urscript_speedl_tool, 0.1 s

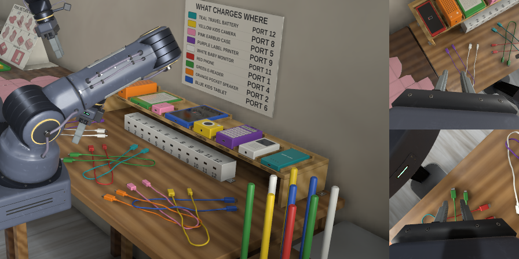R -328 613 1500, -38 93 0, -1 0 100, 29. L -458 434 1844, 34 94 3, 9 0 -100, 30. Base. Camera 696, 2 35 94, 100 -5 0

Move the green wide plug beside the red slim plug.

speedl(in_tool([0.003, -0.002, 0.025, 0.01, 0.03, -0.07]), a=5) # right
rq_move(188) # right
speedl(in_tool([0.000, 0.000, 0.000, 0.00, 0.00, 0.00]), a=5) # left
rq_move(184) # left
set_base([0.000, 0.000, 0.00])
